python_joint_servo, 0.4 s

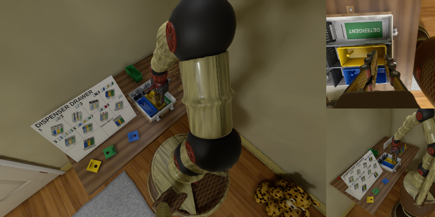R joints 23 -4 36 116 0 34 67, 389 -155 104, -2 0 -100, -100 0 2, 16. Torso joints 203. Base. Camera 22 147 857, 37 -32 -87, -66 -75 0
arm.servo_j([0.406, -0.076, 0.624, 2.020, -0.008, 0.589, 1.168])
arm.gripper.move(0.016)
torso.move(0.203)
base.move(0.000, 0.000, 0.000)

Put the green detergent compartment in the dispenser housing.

arm.servo_j([0.351, 0.113, 0.568, 1.785, -0.003, 0.689, 1.213])
